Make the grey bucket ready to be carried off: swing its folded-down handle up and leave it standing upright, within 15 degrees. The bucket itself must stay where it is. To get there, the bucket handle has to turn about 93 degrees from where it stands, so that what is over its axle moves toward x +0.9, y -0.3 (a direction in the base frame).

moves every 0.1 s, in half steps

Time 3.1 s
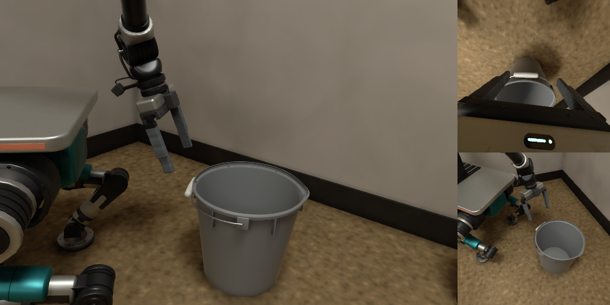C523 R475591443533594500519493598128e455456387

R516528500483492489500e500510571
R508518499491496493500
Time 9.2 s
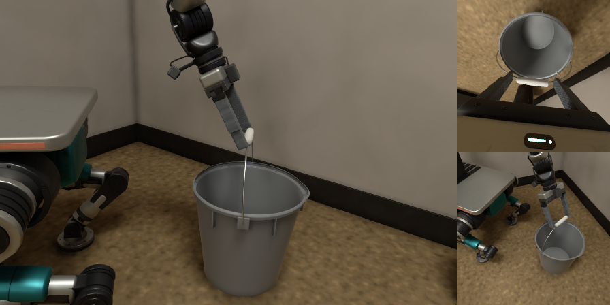C523 R516570432547588494513500599120e461431398

R487478500
R478452503
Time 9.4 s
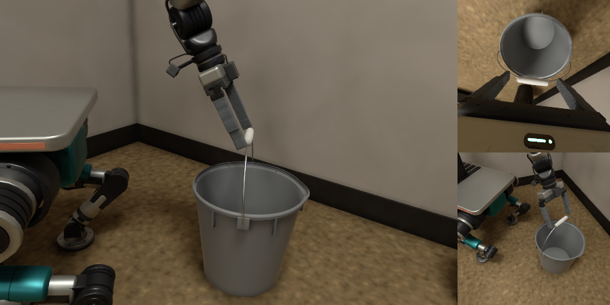C523 R515568432547588494513500599128e461430398

R466424504
R462402506e499408479
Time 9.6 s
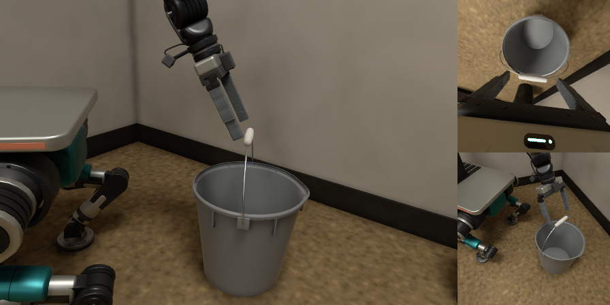C523 R512562432547588494513500599128e461425397

R461390505e495398478
R465396506e491404483
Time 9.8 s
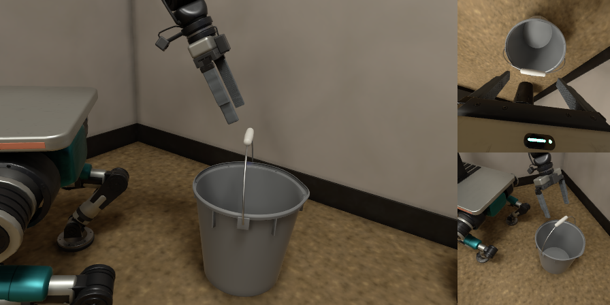C523 R509553432547588494513500599128e461417395

R472412503e489416489
R480438502
